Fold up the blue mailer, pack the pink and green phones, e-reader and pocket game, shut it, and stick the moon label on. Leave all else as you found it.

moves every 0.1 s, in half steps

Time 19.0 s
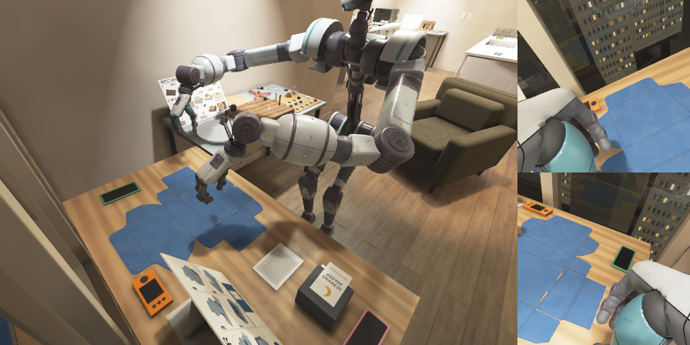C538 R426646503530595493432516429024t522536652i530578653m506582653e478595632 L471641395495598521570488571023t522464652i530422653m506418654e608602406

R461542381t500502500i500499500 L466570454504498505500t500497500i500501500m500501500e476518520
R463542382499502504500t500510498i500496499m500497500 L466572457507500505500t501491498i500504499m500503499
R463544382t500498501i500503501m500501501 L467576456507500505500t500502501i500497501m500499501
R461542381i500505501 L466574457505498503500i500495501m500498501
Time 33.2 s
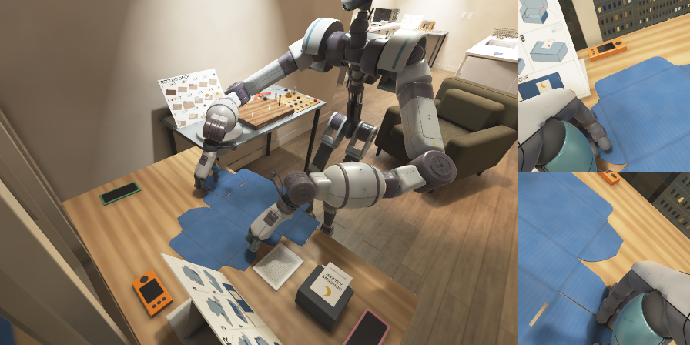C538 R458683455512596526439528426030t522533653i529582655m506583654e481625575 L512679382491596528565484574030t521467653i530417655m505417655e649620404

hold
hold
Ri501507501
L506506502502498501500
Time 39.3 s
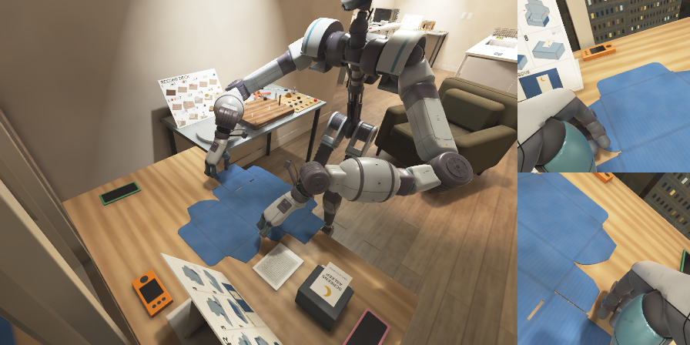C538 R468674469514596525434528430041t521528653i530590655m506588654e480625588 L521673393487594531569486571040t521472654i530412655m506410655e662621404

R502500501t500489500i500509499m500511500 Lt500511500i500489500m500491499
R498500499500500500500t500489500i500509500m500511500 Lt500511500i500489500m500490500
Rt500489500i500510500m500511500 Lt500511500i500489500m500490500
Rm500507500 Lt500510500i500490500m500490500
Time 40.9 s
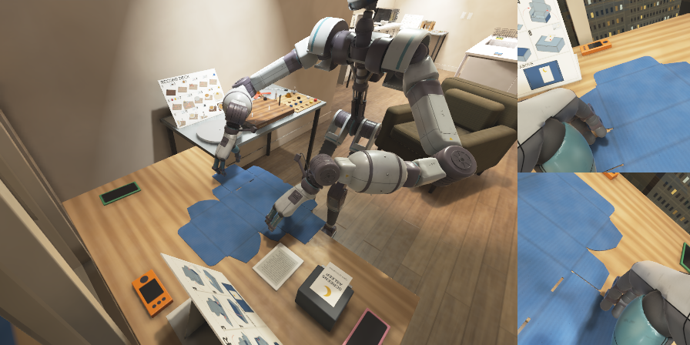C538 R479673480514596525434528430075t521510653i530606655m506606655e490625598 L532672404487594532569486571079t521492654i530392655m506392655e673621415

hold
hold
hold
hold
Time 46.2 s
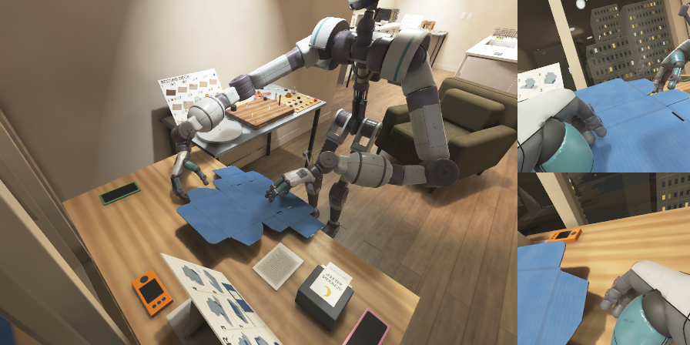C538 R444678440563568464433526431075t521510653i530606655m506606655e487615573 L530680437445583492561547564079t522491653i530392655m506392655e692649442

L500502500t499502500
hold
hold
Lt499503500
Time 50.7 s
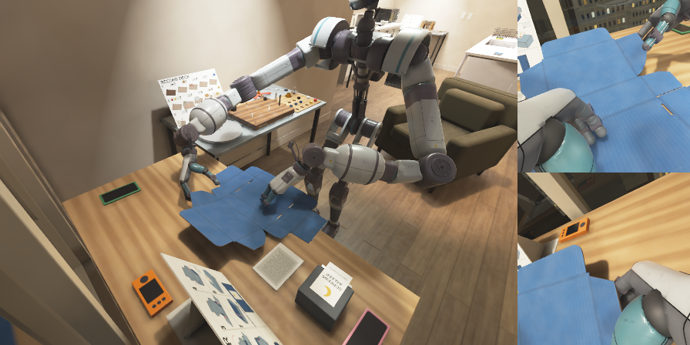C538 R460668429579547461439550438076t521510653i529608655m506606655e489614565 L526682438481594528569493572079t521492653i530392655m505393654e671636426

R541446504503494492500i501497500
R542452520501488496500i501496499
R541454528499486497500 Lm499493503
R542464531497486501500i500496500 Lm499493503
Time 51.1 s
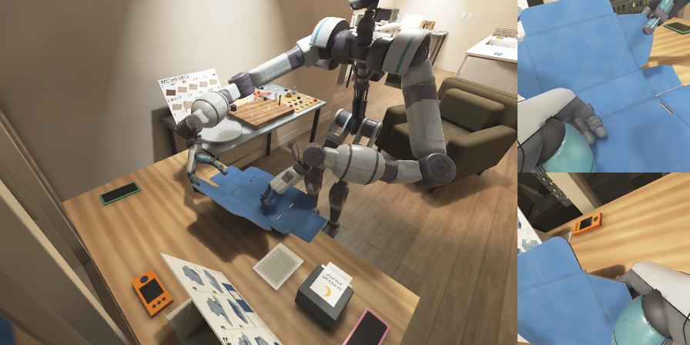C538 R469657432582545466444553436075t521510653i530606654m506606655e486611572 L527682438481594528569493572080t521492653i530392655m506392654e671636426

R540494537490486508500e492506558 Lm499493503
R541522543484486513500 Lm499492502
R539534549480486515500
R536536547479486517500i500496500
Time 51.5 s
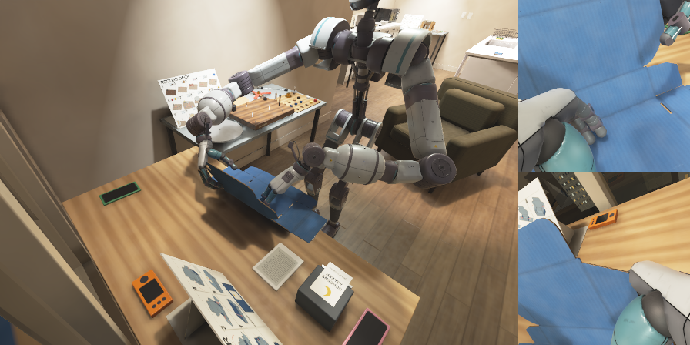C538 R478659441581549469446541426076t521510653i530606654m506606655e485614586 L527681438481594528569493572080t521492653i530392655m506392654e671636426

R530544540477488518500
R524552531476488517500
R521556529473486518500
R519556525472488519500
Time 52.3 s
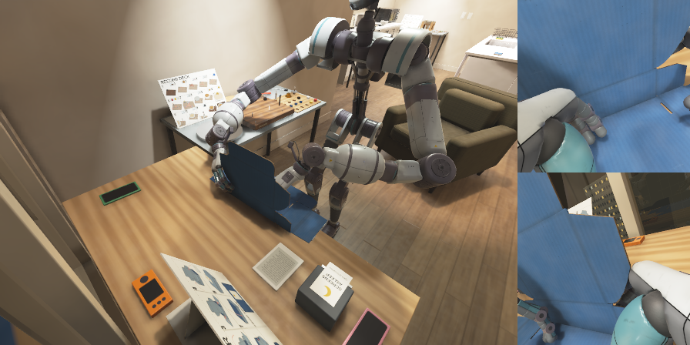C538 R486675451568557455449493414076t521510653i530607654m506606655e497633604 L527681438481594528569493572080t521492653i530392655m506392654e671636426

R514524500471510517500e552562526
R512520496471510517500i500494501e558562518
R515520493471510517500
R513518492475508515500
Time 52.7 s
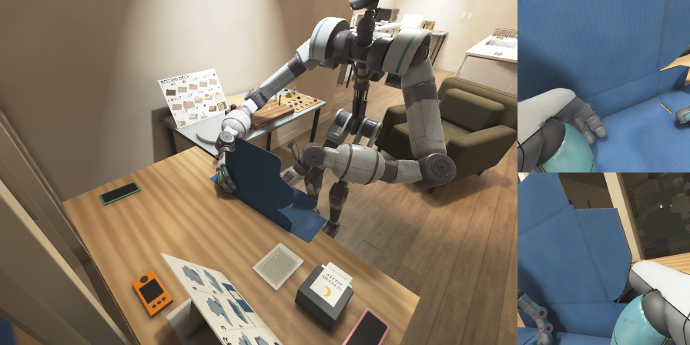C538 R489678450557555439446469422074t521510653i529604655m506606655e508645609 L527681438481594528569492572080t521492653i530392655m506392654e671636426

R509514494487506508500
R502510497i500497500
hold
Lm499491502
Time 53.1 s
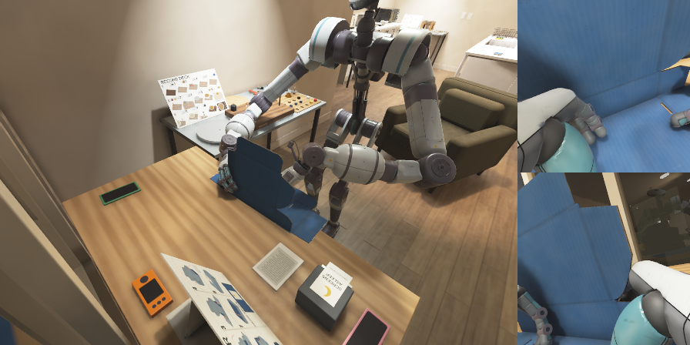C538 R489679450554553434445463425074t521510653i529604655m506606655e513650609 L527681438481594528569493572080t521492653i530392655m506392654e671636426

R501510498i501498500
R498514499
R497520501i501499499
R497522501
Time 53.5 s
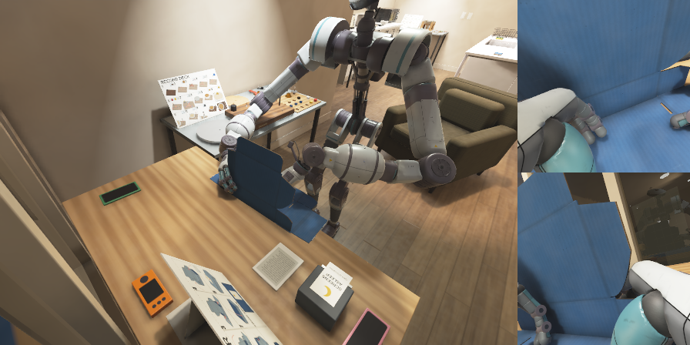C538 R489680450554553434445462425075t522510653i530605655m506606655e514651609 L527681438481594528569493572080t521492653i530392655m506392654e671636426

R497524501
R497526501
R498528499t496498500 Lm499492503
R498528499t493496499
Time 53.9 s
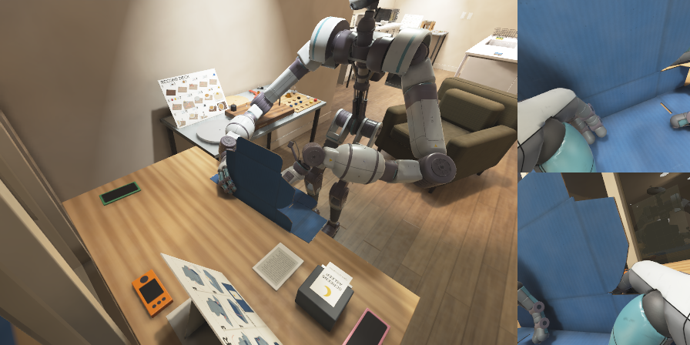C538 R489682451554553435445463425072t528514653i530606654m506606655e515652608 L527681438481594528569492572080t521492653i530392655m506391654e671636426

R498530499t490495499 L498522499
R498530499t488493500i499497501
R498530499t485492500i499496501 Lm499492502
R497532498t482491500
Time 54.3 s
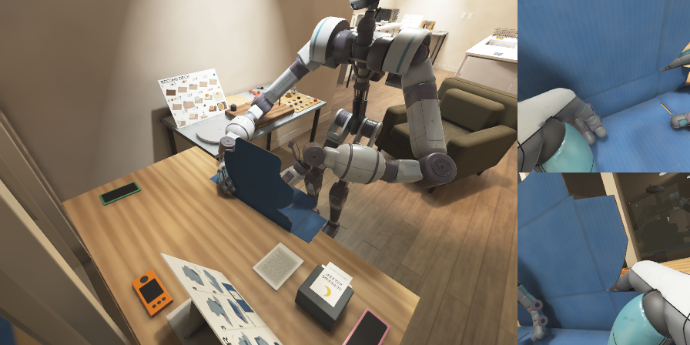C538 R488683451555552435445464425070t532516653i530608655m506606655e515652608 L527681438481594528569493572080t521492653i530392655m506391655e671636426

R497534498t480489499i499494500
Rt478488498 L496524499m499493501
R499532497t476487498
Rt474486497
Rt472485497
Rt470484496i500494500 L498510503504502498500t500497500i500502500m500500501
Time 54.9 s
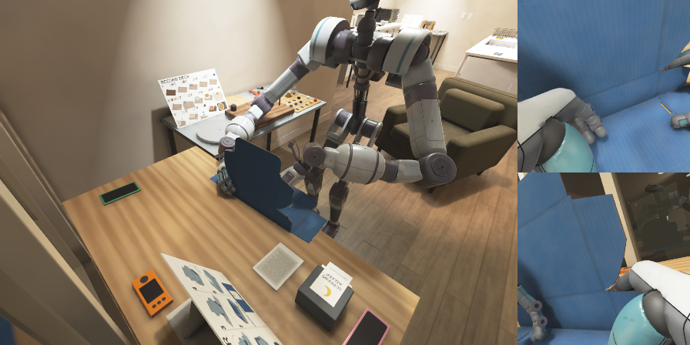C538 R488683451555552435445465425071t532515653i529606655m506606655e515652608 L527681438481594528569493572080t521492653i530392655m506391654e671636426

R499536497t468484496 L504476519497504501500t500495500i500505500m500504500
Rt465484495 L507448539487506505500m500505500
R502536501t478491499i500497500m500499500 L513450565471508514500m500505499
Rt487500500i500496500m500498500 L520478587458510519500t500497500i500502500m500501500e529528525
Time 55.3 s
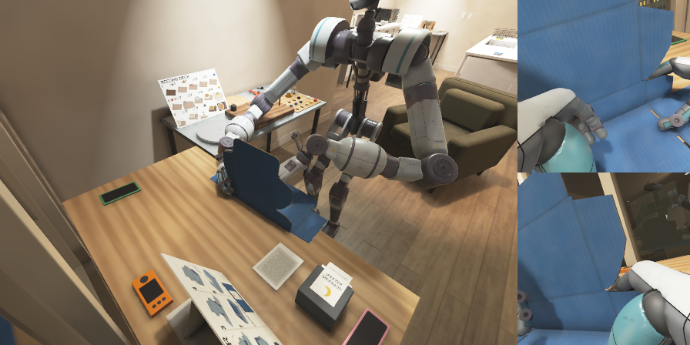C538 R488683451556552435444466425072t531513653i530605655m506606655e515652608 L529674446477596518572505570072t521488653i530397655m506394655e673637427

Rt490506500i500493500m500496500 L521496597451512525500t500500501i500501500e530542538
R503532499t489505500 L519496596449512525500t500501500i500499500m500501500e527548545
Rt487500500i499494500m500499499 L521500597450512524500t500501500i500499500m500502500e524554553
R501528496t486496501i499496500m500501500 L521506590454512524500e525550556
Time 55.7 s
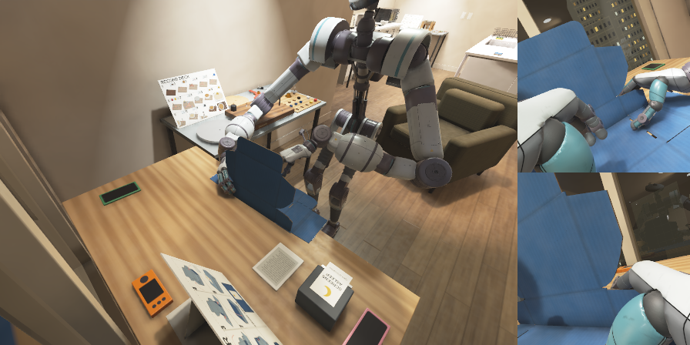C538 R488684452555552435445465424065t536519653i530606655m506602654e515652608 L533672465460591486573540555071t521488653i530397655m506396654e679646436

R501532496t486494500i499497500m500502500 L517530570466508518500e525542551
R502534497t485493500i500498500 L510554546478506511500e522532542
R503536495t485492500m500502500 L504570519488504506500e517524531
R503536495 L501566506496502502500e514516522
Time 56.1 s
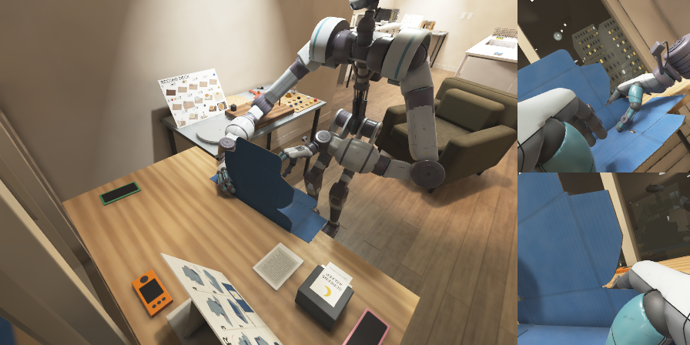C538 R487685452555552435445464424067t538518652i530607654m506604654e516653608 L536678475451583472570556544071t521488653i530397655m506397655e683653445

R505536496i499498500 L498538499
R506536495t482491501 L497514498
hold
R506536495
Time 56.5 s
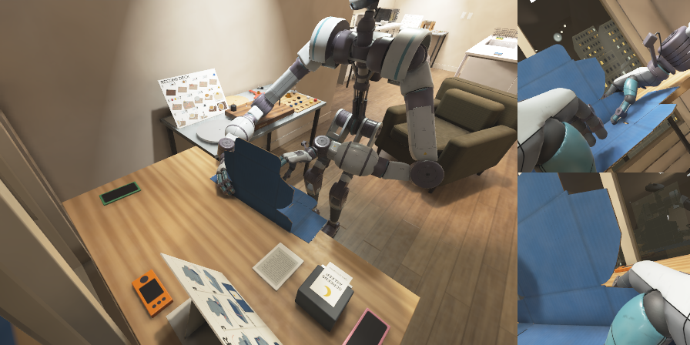C538 R487685452556552435445465424067t540518652i530607654m506605654e516653607 L536685475451582472570557543071t521488653i530397655m506397655e684654446

hold
Rt481490501i500498500
L496504495
R509536494 L496504492
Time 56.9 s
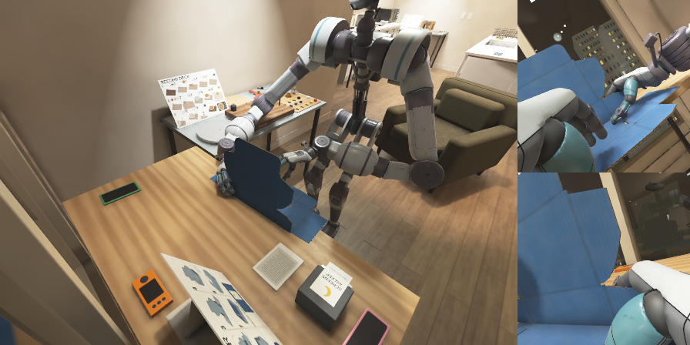C538 R487686452556552435445465424067t541519652i530607654m506605654e516653607 L536685475451582472570557543071t521488653i530397655m506397655e684654446

hold
hold
hold
L483504486500496500500
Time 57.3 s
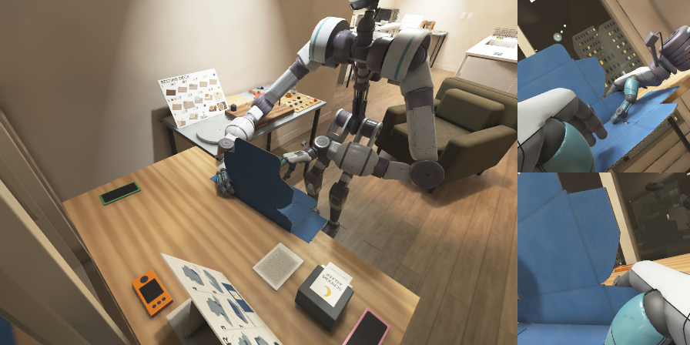C538 R487686452556552436445465424067t541519652i530607654m506605654e516653607 L536685474451582472570557543071t521488653i530397655m506397655e684654446

L467502474497492501500
L460500470496492502500e464508502
R509536494 L464494471497494501500
L473476476501496498500
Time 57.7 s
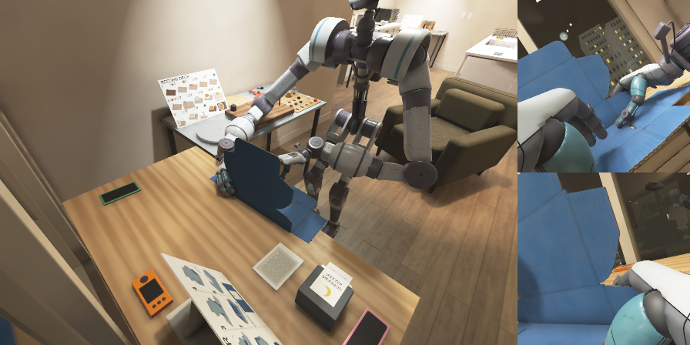C538 R487686452556552436445465424067t542519652i530607654m506605654e516653607 L528684469452582468568558546072t521490653i530397655m506397655e678656446

L480456479503498495500t500499500
L480446476507498490500t500495500e469478471
L473448472509500487500t501492500e459472464
R509536494 L466454464511500484500t501491500e451468461
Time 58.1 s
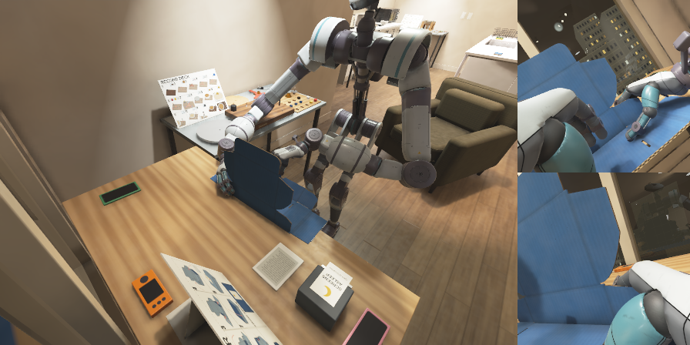C538 R487686452556552435445465424066t542519652i530607654m506605654e516653607 L525674465458586471571551549075t521493653i530397655m506397655e672652442

R509538494 L461464458514500480500t501490501e446468465
L457474453514500480500t501490501e445468467
L454486451513500482500t501489500e447468471
R509538494 L455498449513500482500t501489500e451472476
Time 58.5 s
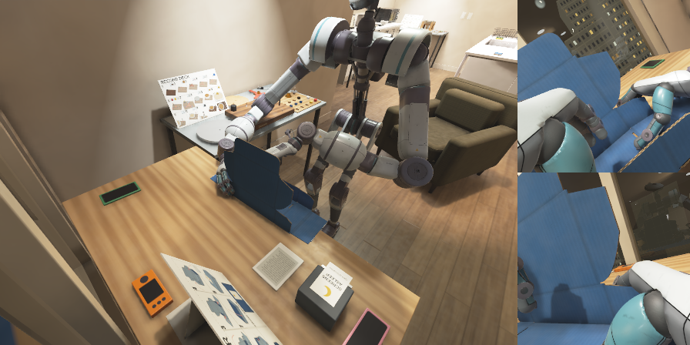C538 R487686452556552435445465424066t542520652i530607654m506605654e516653607 L517669456470593479577536552073t521490653i530397655m506397655e661646435

L455508449513500485500t501489500e455476481
L458518452512500486500t501489500e459480486
L462524457509500487500e465484491
L480514476e483492496
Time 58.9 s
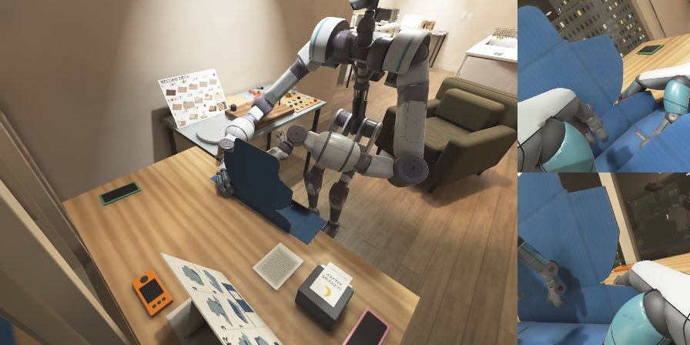C538 R487686452556552435445465424066t543520652i530607654m506605654e516654607 L510673449480597486580524554069t522486654i530397655m506397655e652641432

L500498500498500503500e506502502
L525486527492500512500t500493499e531514507
L543480547487500518500t500495499e547522513
L552482555485500521500t500497499e555528519
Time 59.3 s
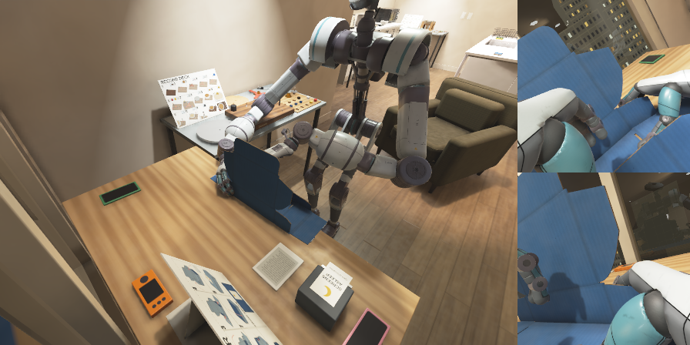C538 R487686452556552435445465424066t543520652i530607654m506605654e517653607 L515669454473595482578532553064t521481653i530397655m506397655e657643433

L553480554489498519500t501500500e554526520
L558458533500496510500t500502500e548506504
L569436506514494500500t500504500e544482482
L588446471535490488500t500506500e563462466
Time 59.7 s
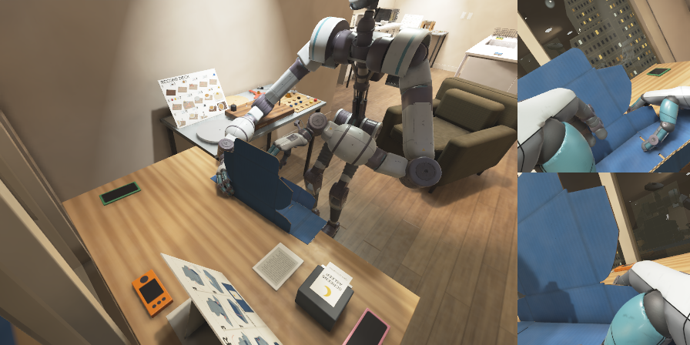C538 R487686452556552435445465424066t543520652i530607654m506605654e517653607 L530658461467593483574537557066t522483653i530397655m506397655e667645434

L606474445551486479500e587448458
R509536494 L614486430559484475500e603436457
L615492432561484474500e608432463
L617496433561484479500e621426472
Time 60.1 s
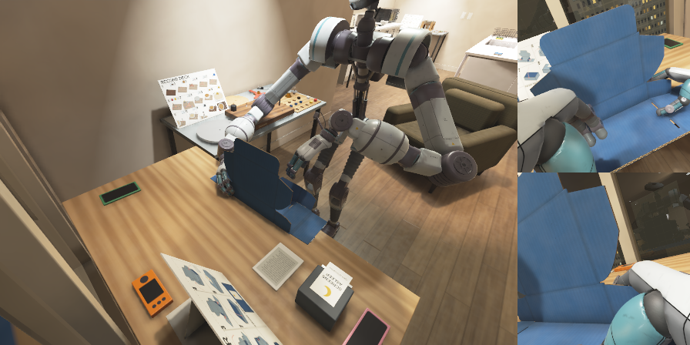C538 R487686452556552435445465424066t543520652i530607654m506605654e517653607 L555655450482596520569498572069t522487653i530397655m506397655e688633426

L617506433557484484500e634422486
L611526438550486498500e652422508
L602548444541488514500e662420527
L593562453535490524500e653414535
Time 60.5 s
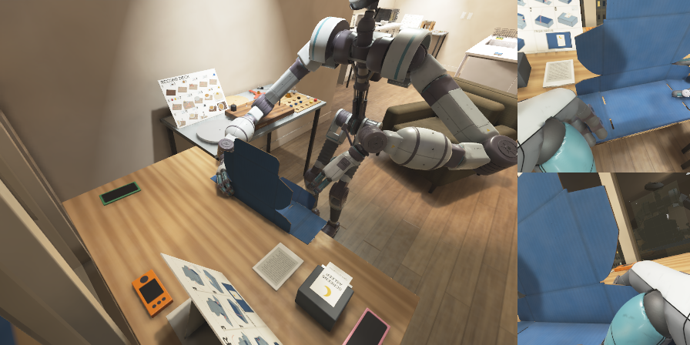C538 R487686452556552435445465424066t544520652i530607654m506605654e517653607 L577661439477584549563475573069t522487653i530397655m506397655e718617426

L587564455529490528500
L576558460525490527500
L545540473516492516500
hold
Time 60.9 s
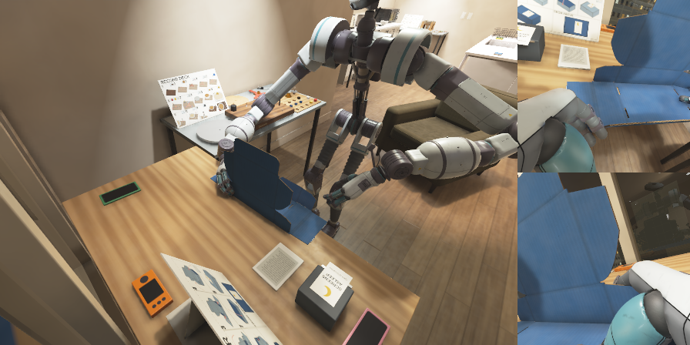C538 R487686452556552435445465424066t543520652i530608654m506605654e517653607 L589669434462572558563474573069t522487653i530397655m506397655e739601432

L498506496502498501500
hold
hold
L473534503505500503500
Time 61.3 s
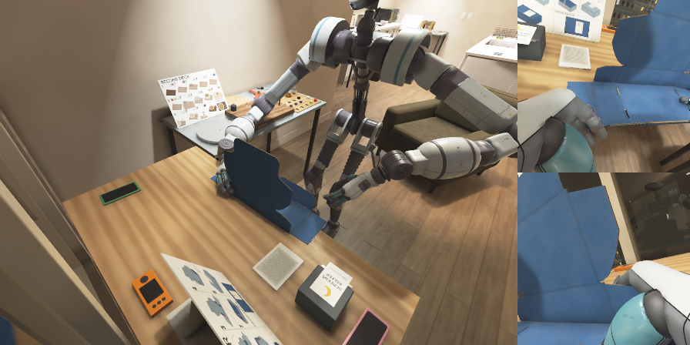C538 R487686452556552435445465424066t543520652i530608654m506605654e517653607 L589670434461572558563474573069t522487653i530397655m506397655e739601432

L447560510507500507500
L433552517505500506500
L433520512
L442506496
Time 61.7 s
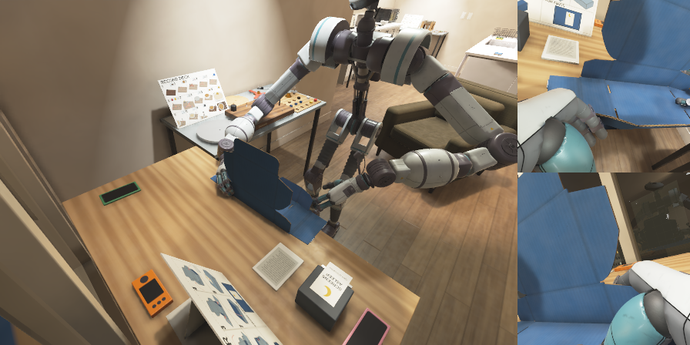C538 R487686452556552435445465424066t544520652i530608654m506605654e517653607 L577677437459568561564474572069t522487653i530397655m506397655e730618434

L449502475
L451502466
L447500471
L445496481
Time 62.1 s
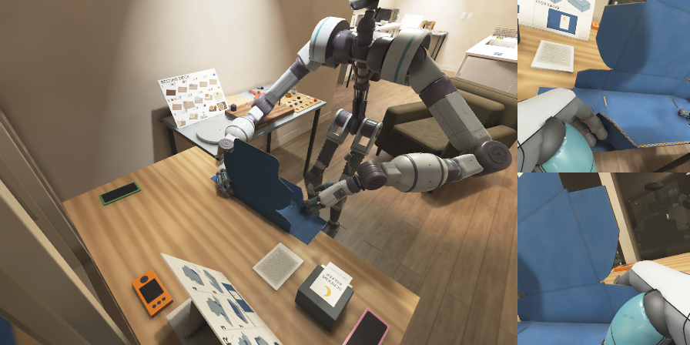C538 R487686452556552435445465424066t544520652i530608654m506605654e517653607 L565677432459568561564474572069t522487653i530397655m506397655e720625433

L444492493
L445490506
L447494517i501499500
L452498527e458526500
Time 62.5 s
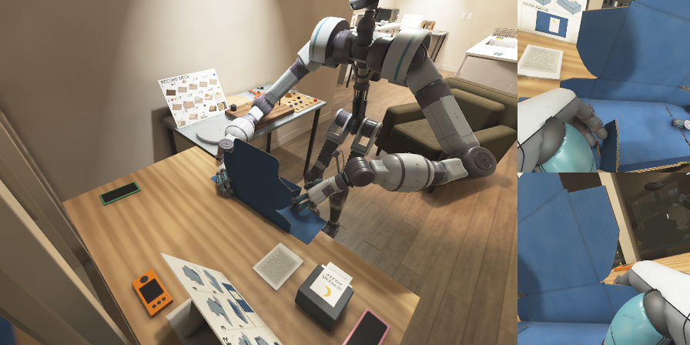C538 R487686452556552435445465424066t544520652i530608654m506605654e517653607 L554674434459568560564474572069t522487653i530397655m506397655e710632433

L458502536
L468504543
L476504545
L486502527
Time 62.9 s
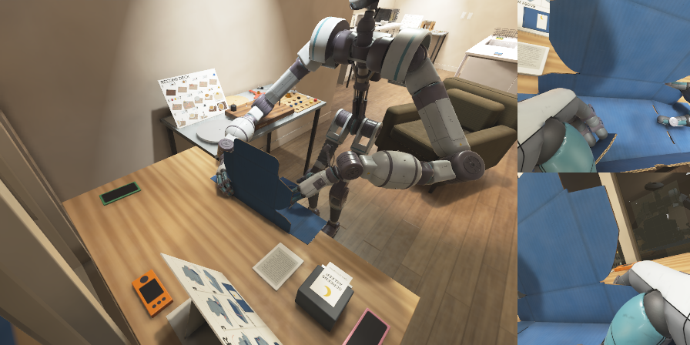C538 R487686452556552435445465424066t544520652i530608654m506605654e517654607 L549674443459569560564474573070t522487653i530397655m506397655e704637434

L497502501
L515500461
L531498431
L549494412i499500500
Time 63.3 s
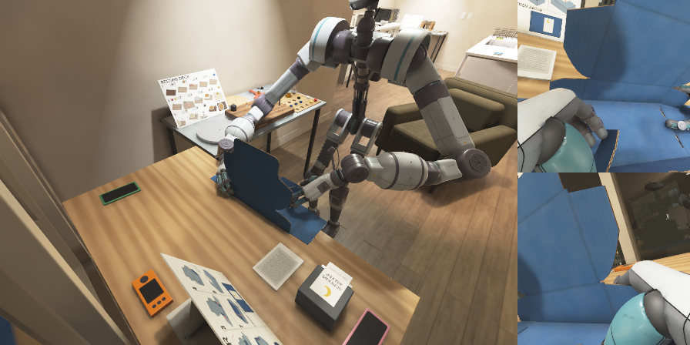C538 R487686452556552435445465424066t544520652i530608654m506605654e517654607 L553673435459569560564475573070t522487653i530397655m506397655e707634433

L558496409
L557500403
L548504399
L526508396
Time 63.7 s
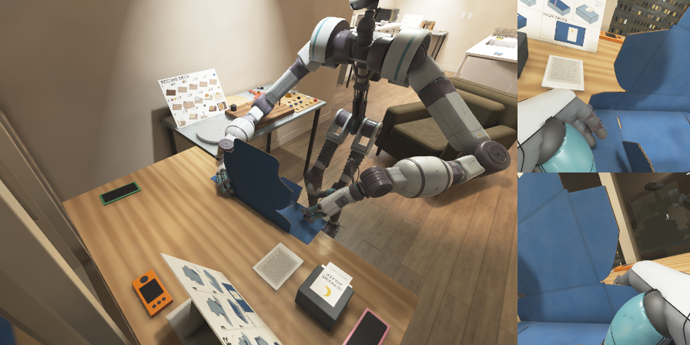C538 R487686452556552435445465424066t544520652i530608654m506605654e517654607 L565673415459568560564475572070t522487653i530396655m506397655e715624429

L501512396
L467514404e443512480
L439514412e420522479
L423514425500498500500e407528484
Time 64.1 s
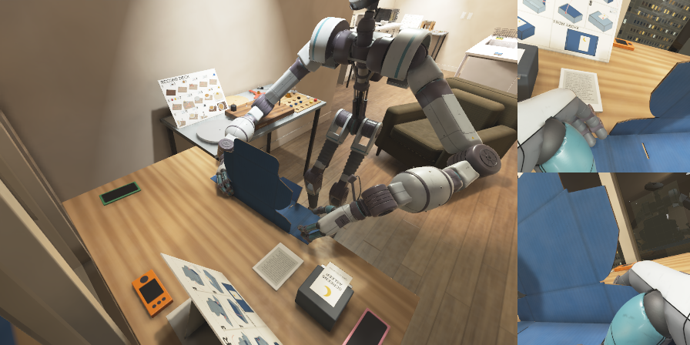C538 R487686452556552435445465424066t544520652i530608654m506605654e516654607 L557675396459568561564474572070t522487653i529396655m506397655e705626426

L421516443499498502500e412528490
L429518487495498507500
L441520529494498513500
L464516553493496514500
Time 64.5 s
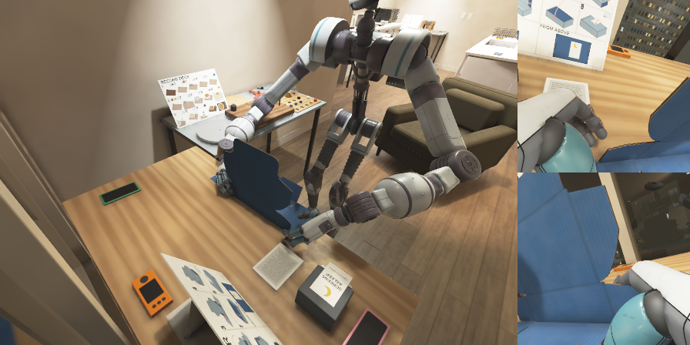C538 R487686452556552435445465424066t544520652i530608654m506605654e516654607 L543677395454566559565480573070t522487653i529396655m506397655e691632426

L487512557493496510500
L507510553494496508500
L515506552495494507500
L513504555494490505500
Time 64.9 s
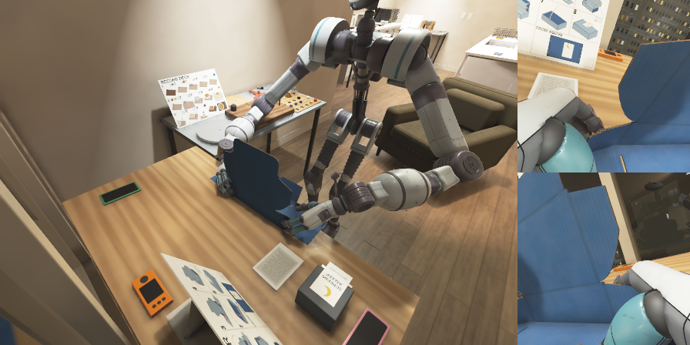C538 R487686452556552435445465424066t544520652i530608654m506605654e516654607 L545678407448567554563487577070t522487653i529396655m506396655e698635430

L503502558491486506500
L488502562487482505500i501502500e514558561
L475500561482478502500e490590585
L464498553483476496500t500501501i501503500
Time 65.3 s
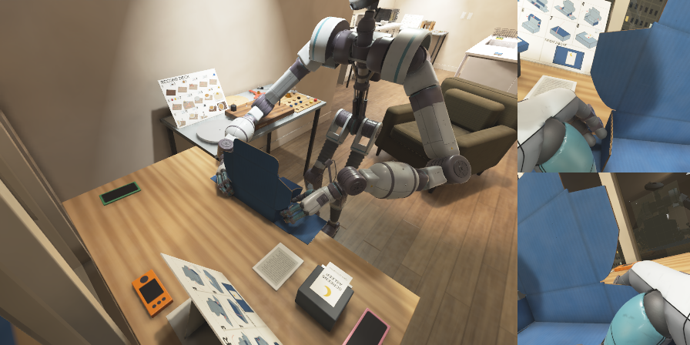C538 R487686452556552435445465424066t544520652i530608654m506605654e517654607 L543678417441570540553496584070t522487653i529395655m506397655e702646442

L457498545487478491500
L448498540490480486500t500501501
L444502535491482484500
L442504528493488483500
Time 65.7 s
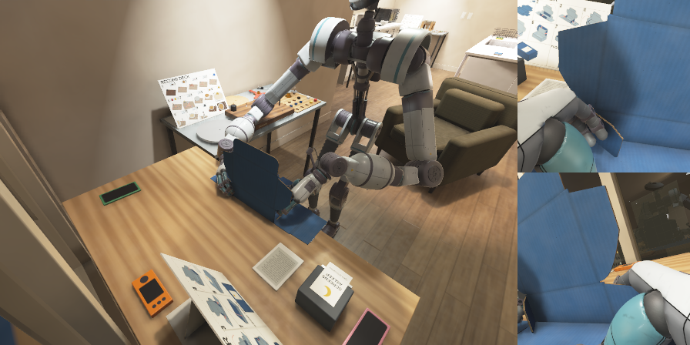C538 R487686452556552435445465424066t544520652i530608654m506605654e516654607 L534677425441577526540500592069t521487654i530398655m506397655e689659454

L445506520494492484500t500500499i501500500
L469502513495498489500
L499490509499504494500i501499500
L527462504504512498500e528470463
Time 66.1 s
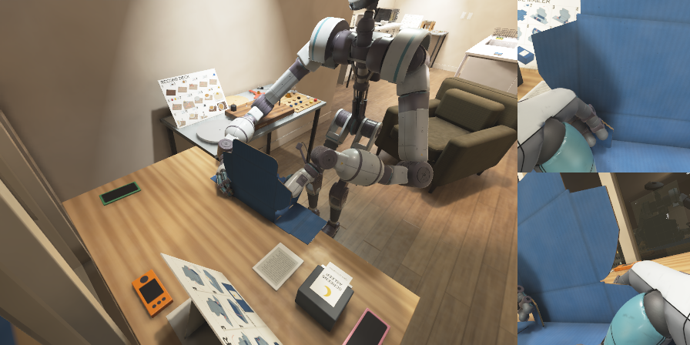C538 R487687452556552435445465424066t544520652i530608654m506605654e516654607 L529675430447582523539499592069t522487653i531398655m506397655e679662455

L539434496508518496500i500498500
L541414490512520494500
L533412491512522494500i499499500
L517440493508516496500
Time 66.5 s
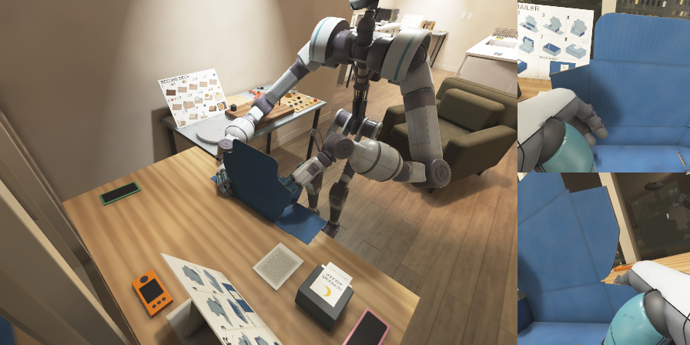C538 R487686452556552435445465424066t544520652i530608654m506605654e517654607 L538657429454582534551493586070t521488653i530397655m506397655e686651443

L506478495
L499502497
hold
hold
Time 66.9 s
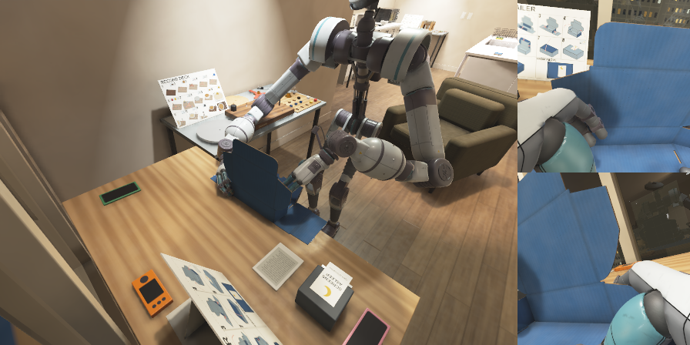C538 R487687452556552435445465424066t544520652i530608654m506605654e517654607 L538656429455582536552492585070t522487653i530397654m506397655e686649441

hold
L540502481504506501500t500501500i500499500m500499500
L582502469508512503500t500504500i500496500m500496500
L605500464509514504500t500508500i500492500m500492500e623442483
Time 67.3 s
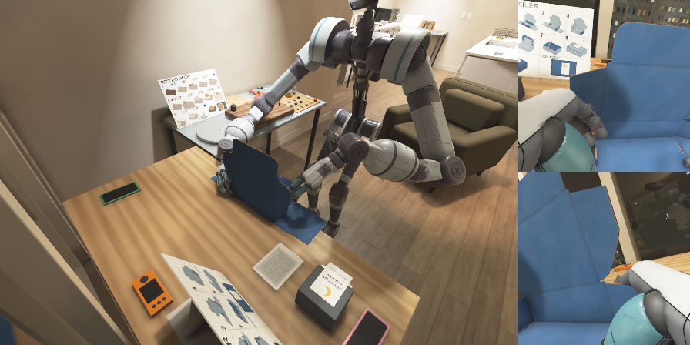C538 R487687452556552435445465424066t544520652i530608654m506605654e517654607 L546656427456581539555490583073t521489653i530395655m506395655e696646439

L604502465509514504500t500510500i500490500m500490500
L600506465509514504500t500511500i500489500m500489500
L598514463511512505500t500511500i500489500m500489500
L595534461512508508500t500511500i500490500m500489500
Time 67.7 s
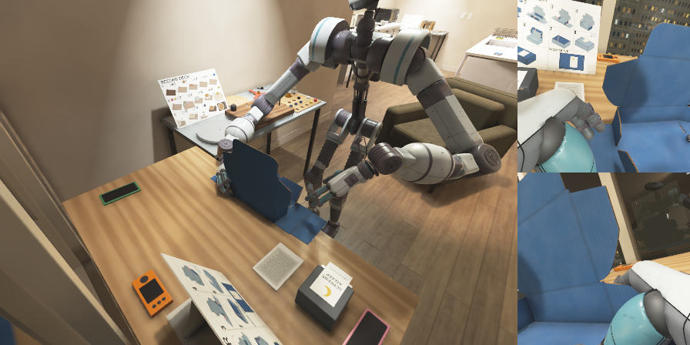C538 R487687452556552435445465424066t544520652i530608654m506605654e517654607 L571657419457576549564487576104t521504653i530379655m506380655e720632438

L589554462511506512500t500510499m500489500
L582570462511502515500t500508499i500494500m500491500
L575576462513498516500i500495499
L572578462513498516500
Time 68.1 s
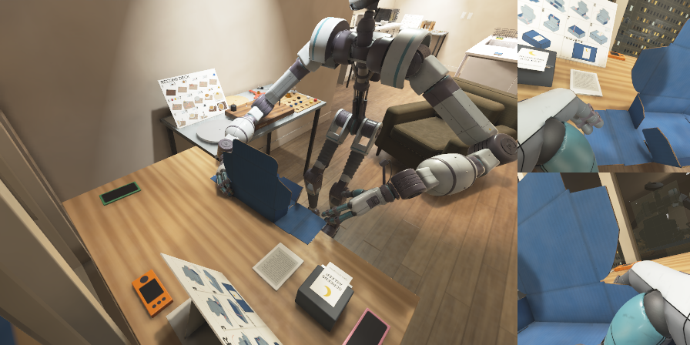C538 R487687452556552435445465424066t544520652i530608654m506605654e517654607 L588670412449566555566489574119t521514652i530371654m506370655e737624444

L568574465510498514500e534518550
L543550476506498509500e518520537
L514522490e504510515
L498504496
